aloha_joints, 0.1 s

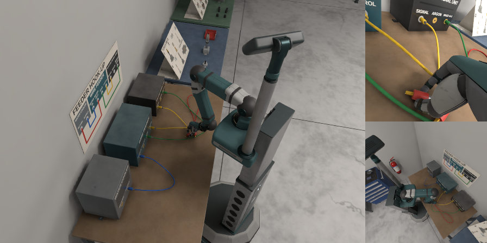R joints 2 79 129 -71 34, 407 19 865, 18 33 -93, 88 -48 0, 5, tips 14 33 124, 15 62 125, 7 44 67. Torso joints 872. Base. Camera -339 1058 2438, 41 -52 -75, -76 -64 4
[0.037, 1.387, 2.254, -1.239, 0.598, 0.05, 0.014, 0.033, 0.124, 0.015, 0.062, 0.125, 0.007, 0.044, 0.067, 0.872, 0.000, 0.000, 0.000]

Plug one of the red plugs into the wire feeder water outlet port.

[0.048, 1.463, 2.239, -1.376, 0.776, 0.00, 0.016, 0.037, 0.123, 0.016, 0.058, 0.124, 0.007, 0.044, 0.067, 0.872, 0.000, 0.000, 0.000]
